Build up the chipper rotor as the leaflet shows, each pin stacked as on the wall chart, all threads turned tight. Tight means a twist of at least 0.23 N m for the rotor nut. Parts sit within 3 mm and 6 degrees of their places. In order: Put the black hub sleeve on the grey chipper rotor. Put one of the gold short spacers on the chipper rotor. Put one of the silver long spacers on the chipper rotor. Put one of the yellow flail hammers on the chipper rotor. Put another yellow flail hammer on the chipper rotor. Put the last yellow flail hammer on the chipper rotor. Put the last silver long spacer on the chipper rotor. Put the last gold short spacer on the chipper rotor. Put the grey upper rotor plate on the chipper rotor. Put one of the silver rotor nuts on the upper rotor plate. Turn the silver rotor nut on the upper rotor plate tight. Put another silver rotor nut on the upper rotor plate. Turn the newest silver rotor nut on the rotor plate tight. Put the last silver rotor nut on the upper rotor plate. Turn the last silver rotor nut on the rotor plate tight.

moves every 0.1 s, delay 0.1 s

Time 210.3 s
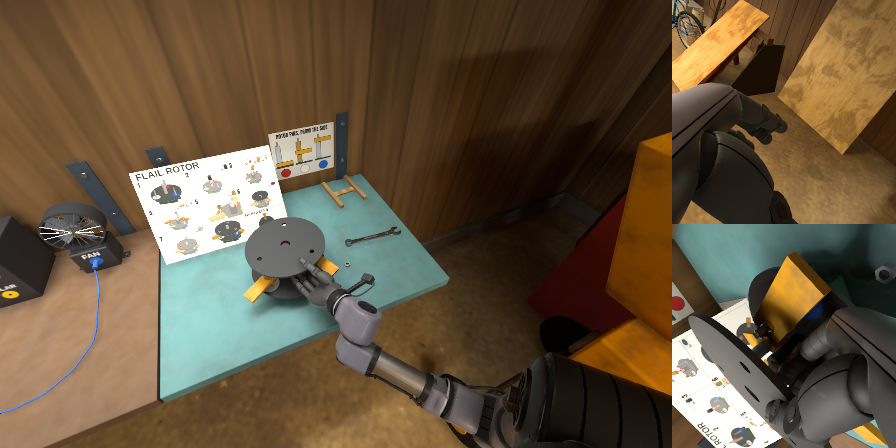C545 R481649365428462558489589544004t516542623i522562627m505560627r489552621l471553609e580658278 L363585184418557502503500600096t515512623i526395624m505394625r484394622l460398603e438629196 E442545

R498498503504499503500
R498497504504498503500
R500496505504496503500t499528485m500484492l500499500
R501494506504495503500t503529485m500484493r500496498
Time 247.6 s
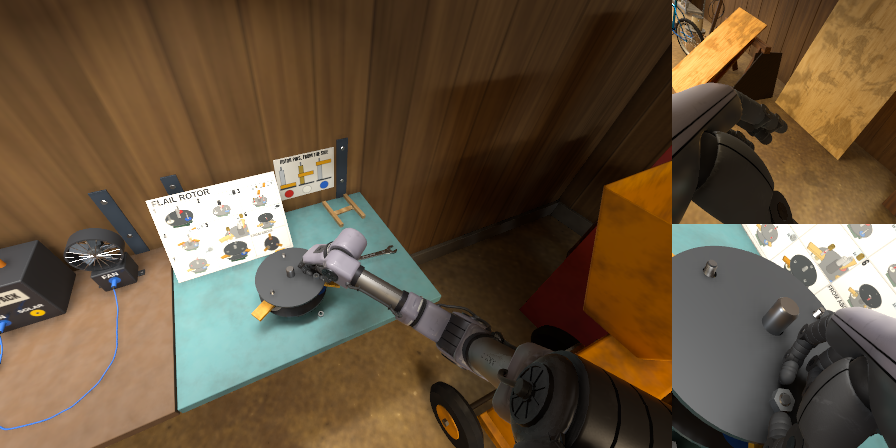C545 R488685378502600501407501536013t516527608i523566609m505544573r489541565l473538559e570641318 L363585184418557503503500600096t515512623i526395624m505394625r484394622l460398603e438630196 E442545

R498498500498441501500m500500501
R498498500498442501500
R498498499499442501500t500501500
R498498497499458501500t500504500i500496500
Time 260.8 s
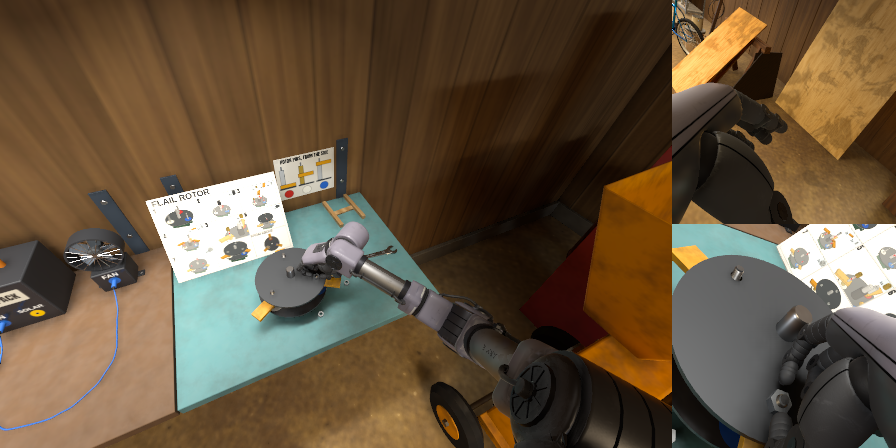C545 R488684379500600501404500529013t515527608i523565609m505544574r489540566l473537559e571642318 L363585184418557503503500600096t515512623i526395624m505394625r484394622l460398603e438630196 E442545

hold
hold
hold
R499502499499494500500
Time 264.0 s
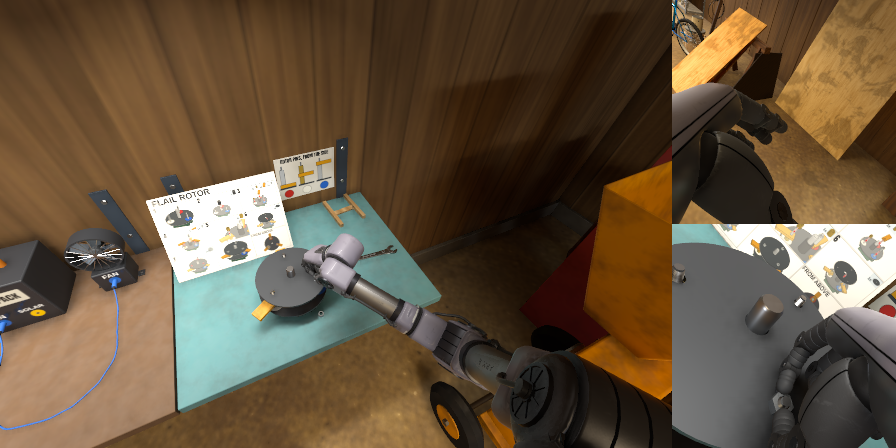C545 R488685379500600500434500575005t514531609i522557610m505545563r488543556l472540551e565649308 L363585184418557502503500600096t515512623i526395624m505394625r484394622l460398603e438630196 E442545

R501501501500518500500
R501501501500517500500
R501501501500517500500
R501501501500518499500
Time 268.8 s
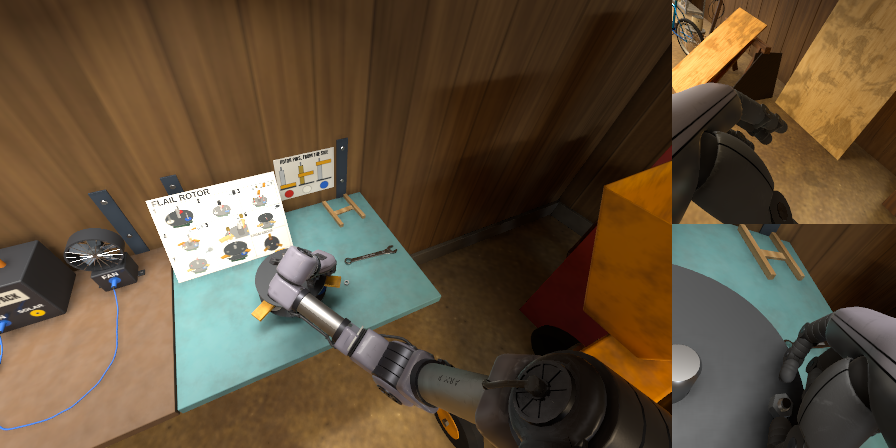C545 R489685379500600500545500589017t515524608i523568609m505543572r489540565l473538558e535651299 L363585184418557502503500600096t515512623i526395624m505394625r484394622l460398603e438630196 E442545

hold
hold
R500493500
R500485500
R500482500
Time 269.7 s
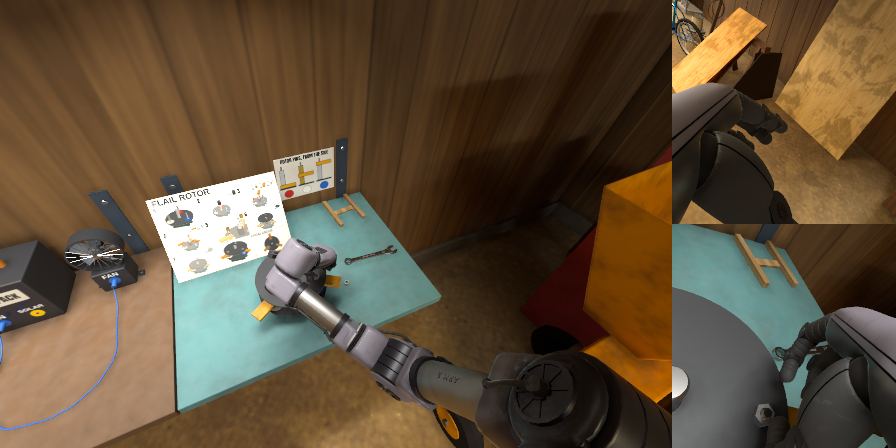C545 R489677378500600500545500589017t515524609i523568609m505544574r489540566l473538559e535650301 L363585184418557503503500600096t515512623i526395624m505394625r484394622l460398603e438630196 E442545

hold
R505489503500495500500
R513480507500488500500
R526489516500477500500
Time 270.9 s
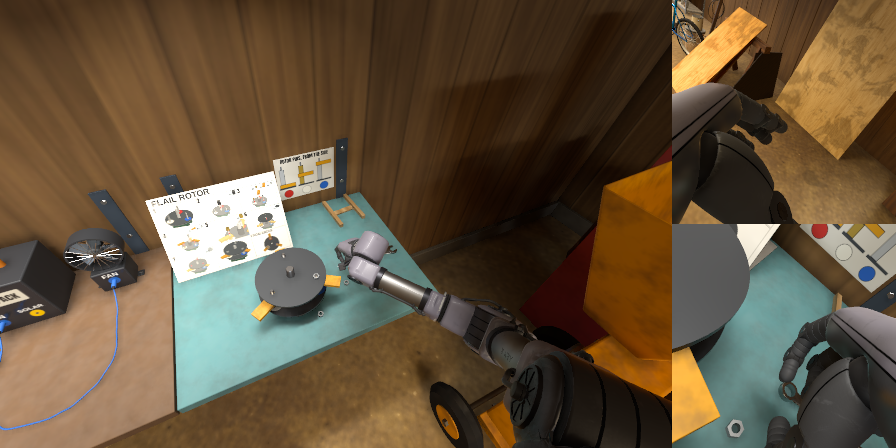C545 R513696393501600499452501588017t515524609i523568609m505544574r489540566l473538559e581642313 L363585184418557503503500600096t515512623i526395624m505394625r484394622l460398603e438630196 E442545

R501535500501491501500
R500519500
R501506500500499500500
hold
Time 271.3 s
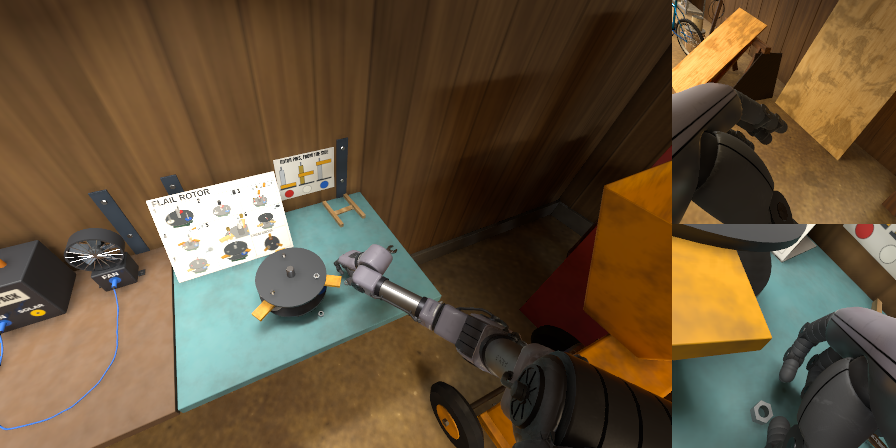C545 R513708393500600500442500582017t515524609i523568609m505544574r489540566l473538559e578645311 L363585184418557502503500600096t515512623i526395624m505394625r484394622l460398603e438630196 E442545

R500501500
hold
R500502500
R500508500
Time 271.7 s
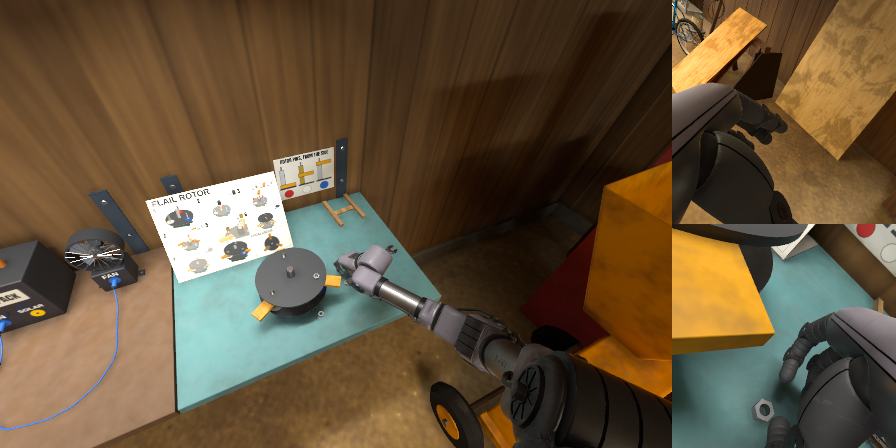C545 R513708393500600500442500582017t515524609i523568609m505544574r489540566l473538559e578645311 L363585184418557502503500600096t515512623i526395624m505394625r484394622l460398603e438630196 E442545

R500514500
R499517499
R500515500
R500510500
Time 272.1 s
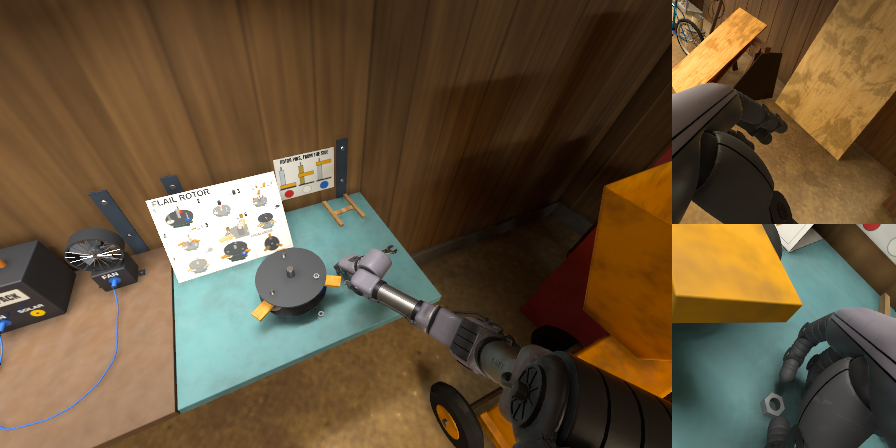C545 R513714393500600500442500582017t515524609i523568609m505544574r489540566l473538559e574647310 L363585184418557502503500600096t515512623i526395624m505394625r484394622l460398603e438630196 E442545

hold
hold
Rt501502500i500499500
Rt501505500i500495500
Rt500505500
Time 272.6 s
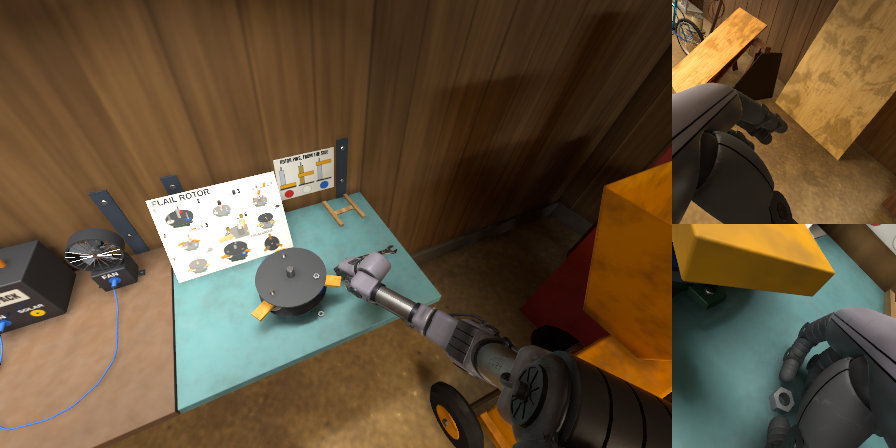C545 R513716393500600500442500582016t515525609i523567609m505544574r489540566l473538559e574647309 L363585184418557502503500600096t515512623i526395624m505394625r484394622l460398603e438630196 E442545

Ri500495500
Ri500495500
Rt500501500i499495500
Rt500502500i499495500
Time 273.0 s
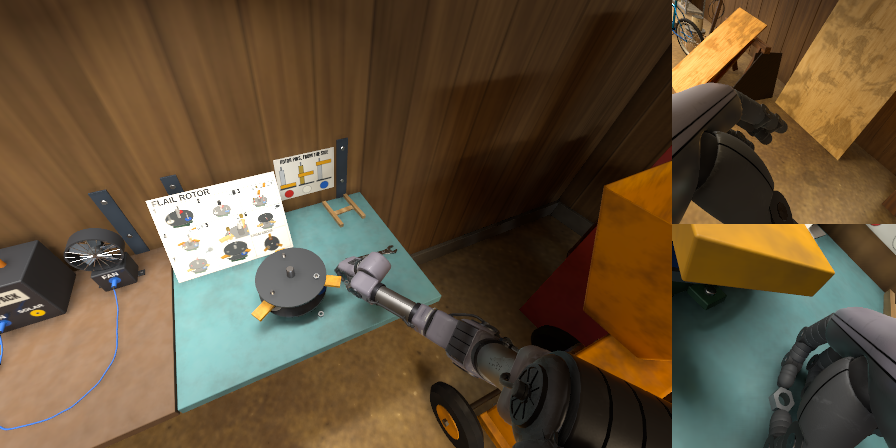C545 R513716393500600500442500582008t515530609i522560609m505544574r489540566l473538559e574647309 L363585184418557502503500600096t515512623i526395624m505394625r484394622l460398603e438630196 E442545

Rt500504500i500498500
Rt501502499i500498499
Rt501505497i500495497m500500497r500500497l500500498
Rt501507496i499492495
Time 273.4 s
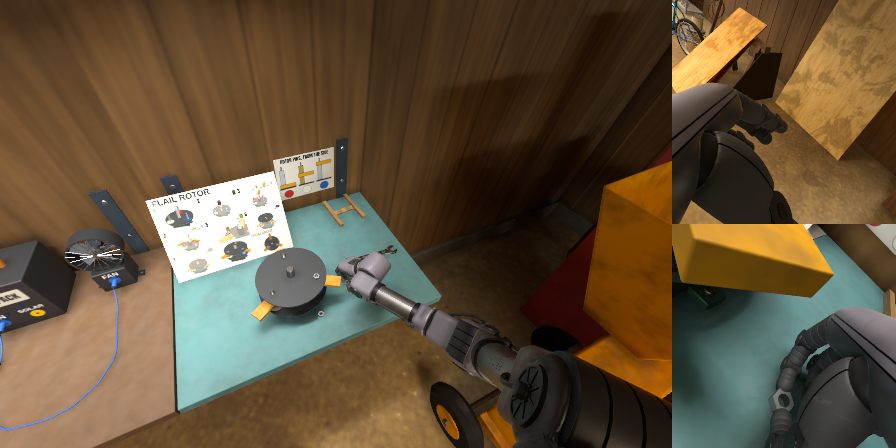C545 R513716393500600500442500582006t515531609i522559610m505544574r489540566l473538559e574647309 L363585184418557502503500600096t515512623i526395624m505394625r484394622l460398603e438630196 E442545

Rm500500497r500500497l500500497
Rt501508497i499491496m500500497r500500497
Rm500500497l500500498
Rm500500497r500500497l500500498
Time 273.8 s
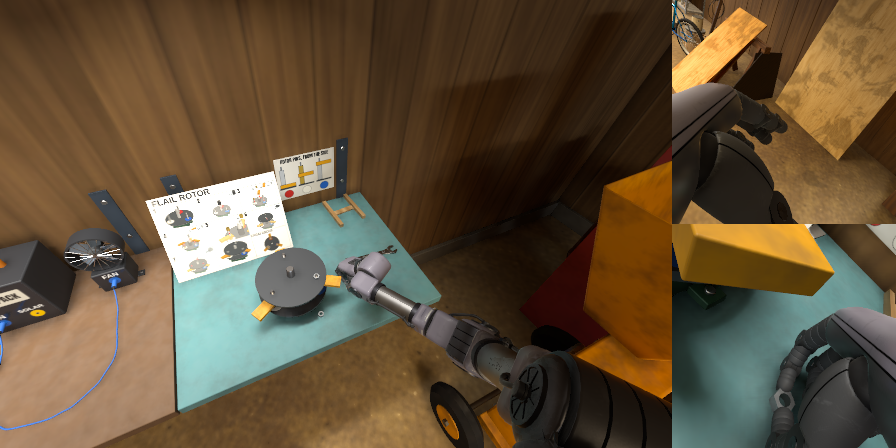C545 R513716393500600500442500582005t515531608i522558610m505544569r489540561l473538556e574647309 L363585184418557502503500600096t515512623i526395624m505394625r484394622l460398603e438630196 E442545

R500498500m500500497r500501497l500500498
R500490500
R500479500m500500497r500501497l500501498
R501464501500503500500
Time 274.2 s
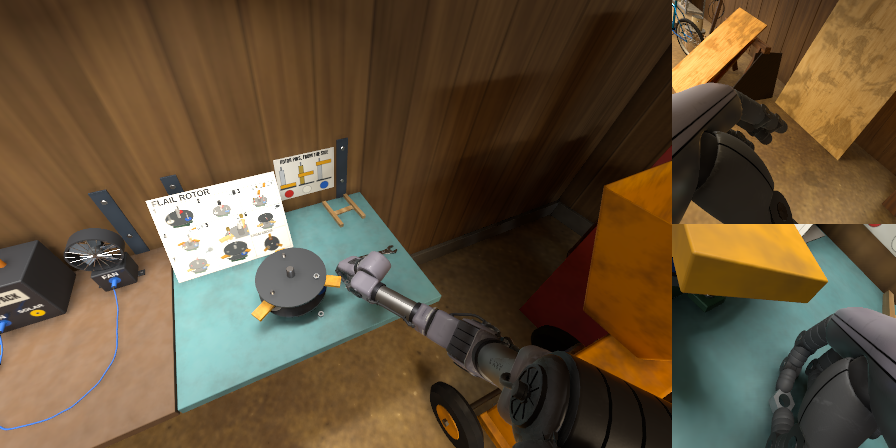C545 R513713393500600500442500582005t515531608i522558610m505544566r488541558l473538554e577646310 L363585184418557502503500600096t515512623i526395624m505394625r484394622l460398603e438630196 E442545

R501451504500506500500
R504445515500510500500m500501498r500501499l500501499
R507446527500512500500
R510449536499514500500
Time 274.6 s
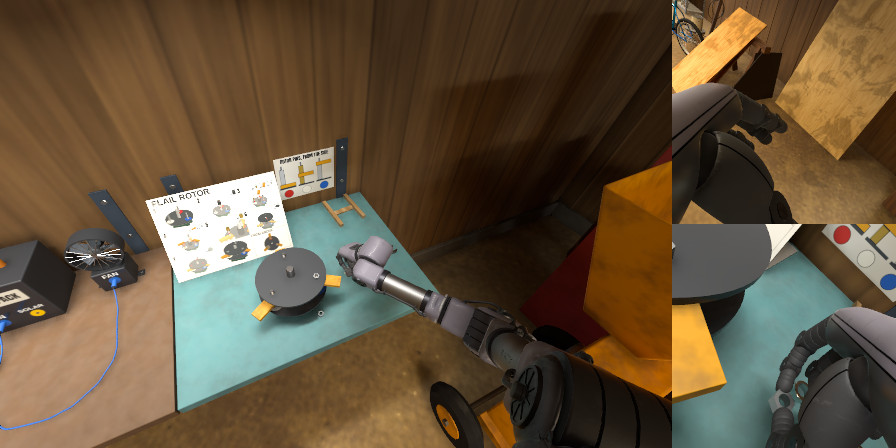C545 R514692397500600501451500587005t515531608i522558610m505545563r488542556l472539552e584638318 L363585184418557503503500600096t515512623i526395624m505394625r484394622l460398603e438630196 E442545

R511454539499515500500
R510463534500513500500
R507474525500509500500
R504487513500505500500
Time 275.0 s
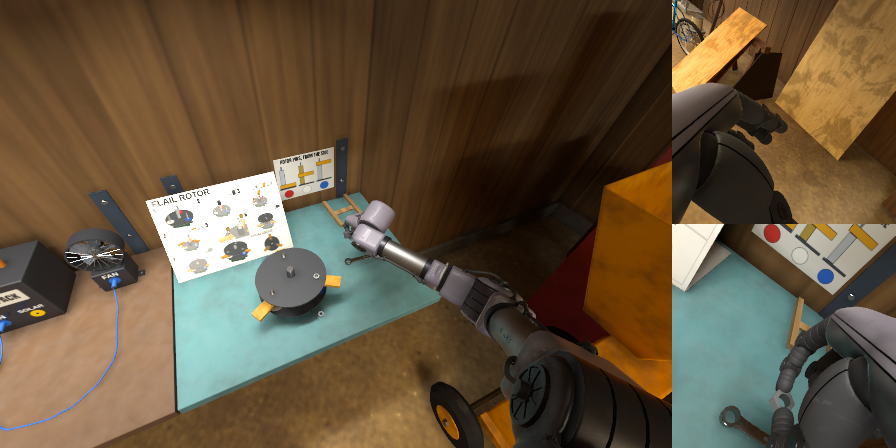C545 R519675412500600500469500595005t515531608i522558610m505545563r488543556l472539552e580630327 L363585184418557503503500600096t515512623i526395624m505394625r484394622l460398603e438630196 E442545

hold
hold
hold
B500500501
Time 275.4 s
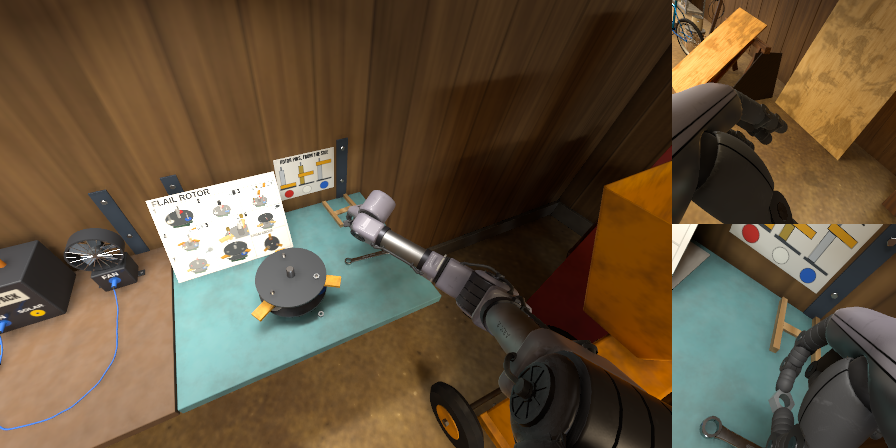C545 R519672414500600500472500596005t515531608i522558610m505545563r488543556l472539552e580630327 L363585184418557502503500600096t515512623i526395624m505394625r484394622l460398603e438630196 E442545

B500500510
B499500526
B499500544
B499500558
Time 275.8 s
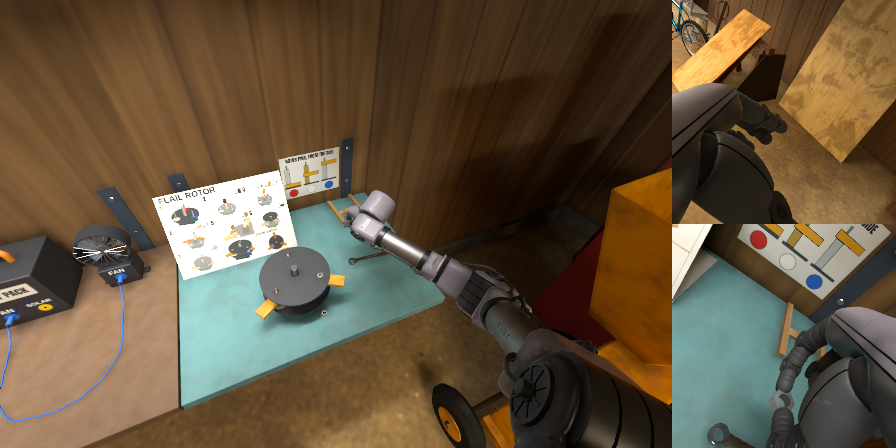C545 R519672414500600500472500596005t515531608i522558610m505545563r488543556l472539552e577630328 L363585184418557502503500600096t515512623i526395624m505394625r484394622l460398603e439630194 E442545

B499500564
B499500565
B499500558
B499500546
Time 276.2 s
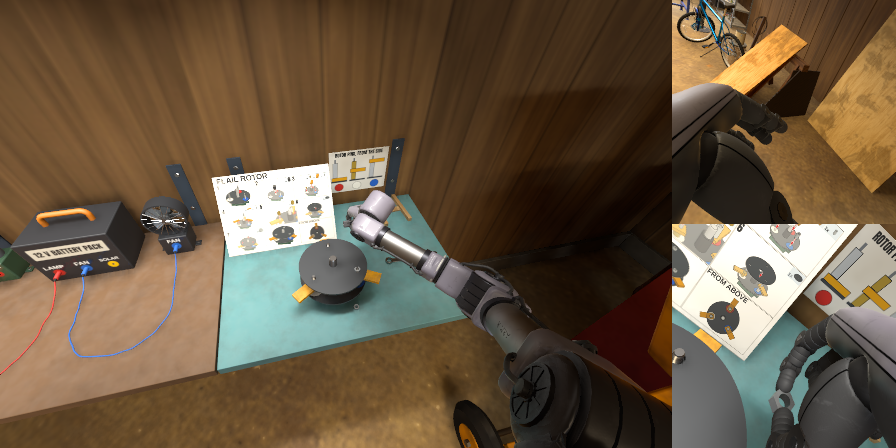C545 R519673414500600500472500596005t515531608i522557610m505545563r488543556l472539552e577630328 L363585184418557503503500600096t515512623i526395624m505394625r484394622l460398603e439630194 E442545

B499500528
R501499500500500500500 B499500511
hold
hold
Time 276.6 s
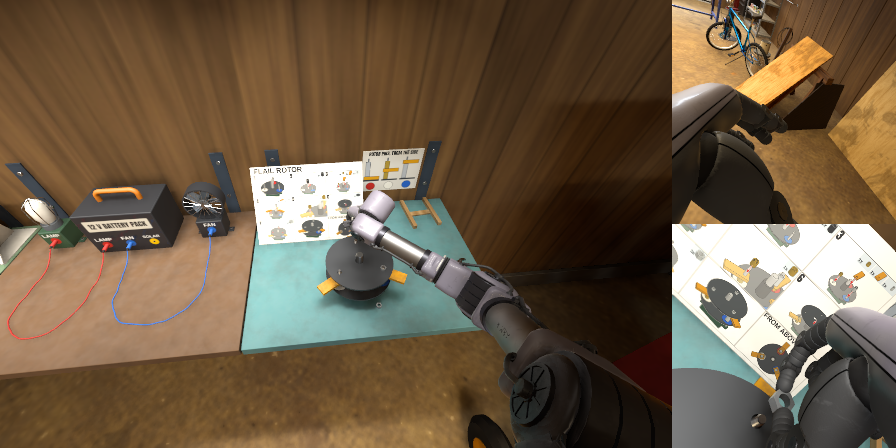C545 R519672414500600500472500596005t515531608i522557610m505545563r488543556l472539552e580630327 L363585184418557503503500600096t515512623i526395624m505394625r484394622l460398603e438630196 E442545

hold
hold
Rt502508497i499491494l500501499
hold
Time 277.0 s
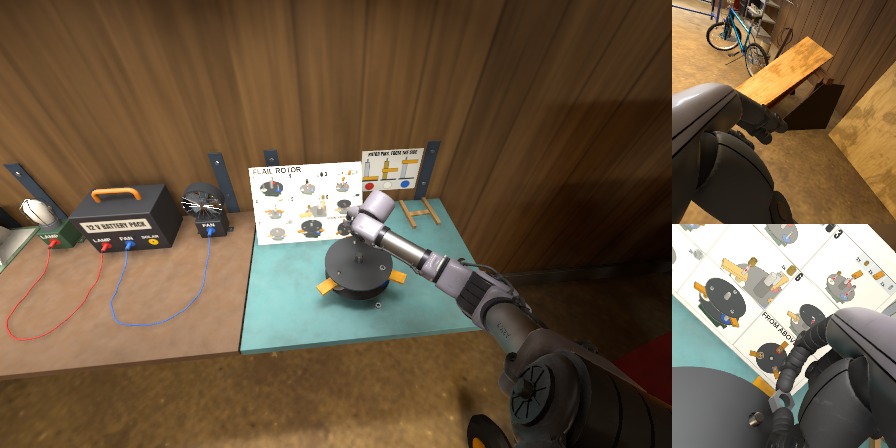C545 R519672414500600500472500596005t515531608i522557610m505545563r488543556l472540552e580630327 L363585184418557502503500600096t515512623i526395624m505394625r484394622l460398603e438630196 E442545

hold
R502507501
R503514502
R503519502
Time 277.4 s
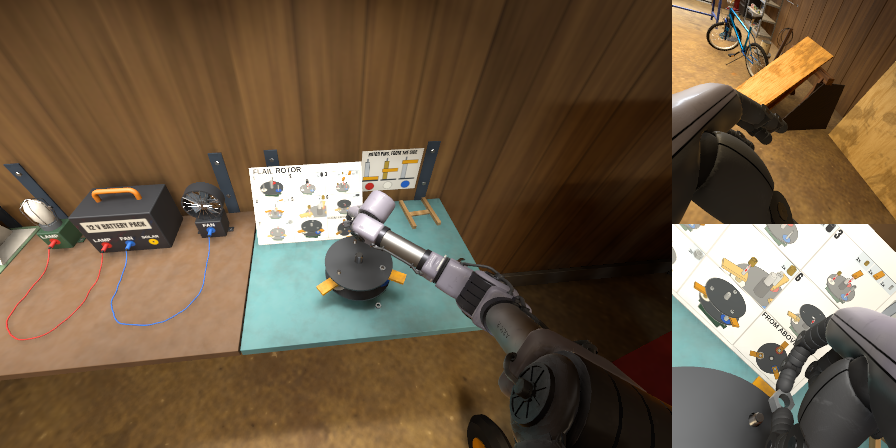C545 R520674414500600500472500596005t515531608i522557610m505545563r488543556l472540551e579631327 L363585184418557503503500600096t515512623i526395624m505394625r484394622l460398603e438630196 E442545

R501517501
R500510500
hold
hold
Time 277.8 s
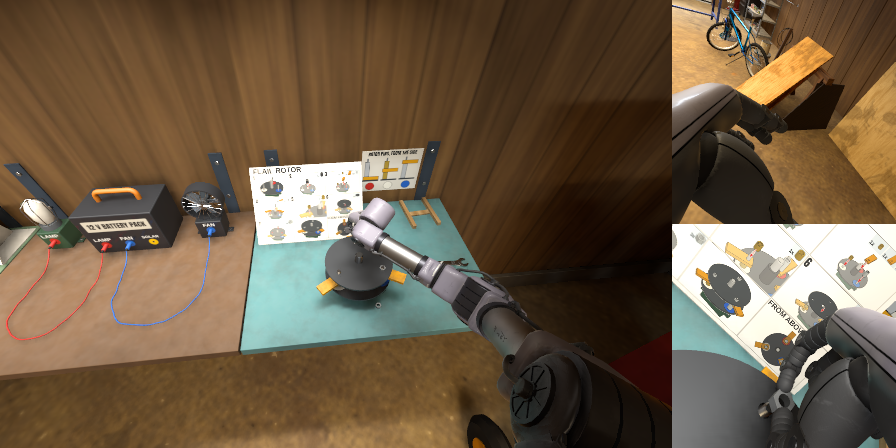C545 R520680415500600500472500596005t515531608i522557610m505545563r488543556l472540551e577632326 L363585184418557502503500600096t515512623i526395624m505394625r484394622l460398603e438630196 E442545

hold
R500502500
R499504500
R499505500
R499505501
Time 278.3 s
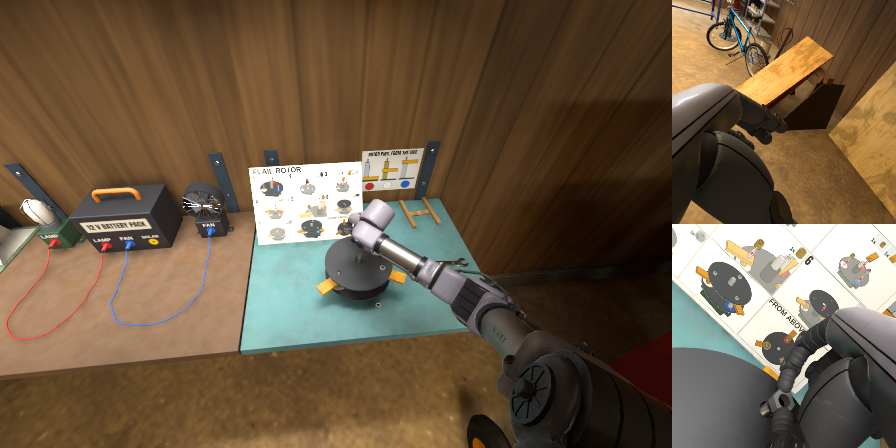C545 R520681414500600500472500596005t515531608i522557610m505545563r488543556l472540551e577633325 L363585184418557502503500600096t515512623i526395624m505394625r484394622l460398603e438630196 E442545

R500505501
R501505500
R501505500
R500500500
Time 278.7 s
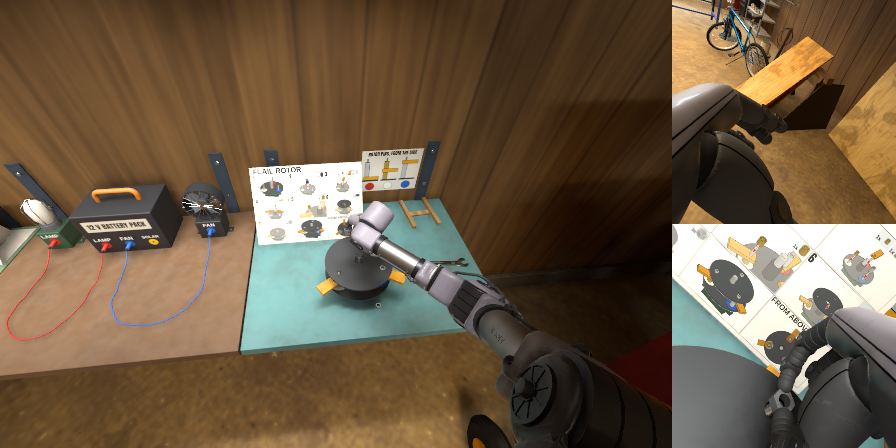C545 R520683415500600500472500596005t515531608i522557609m505545563r488543556l472540551e576634325 L363585184418557503503500600096t515512623i526395624m505394625r484394622l460398603e438630196 E442545

R500499499t502508499
hold
hold
hold
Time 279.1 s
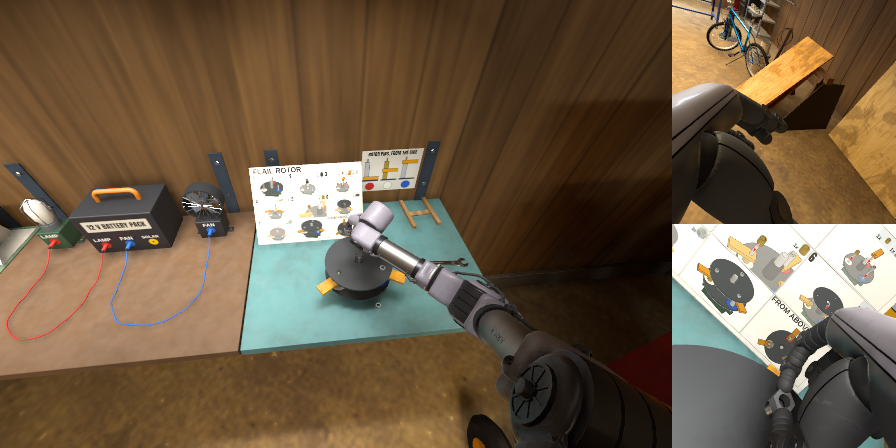C545 R520682415500600500472500596006t515531609i522557609m505545563r488543556l472540551e576634325 L363585184418557502503500600096t515512623i526395624m505394625r484394622l460398603e438630196 E442545

hold
R501497500501501500500
R501494499
R501495500
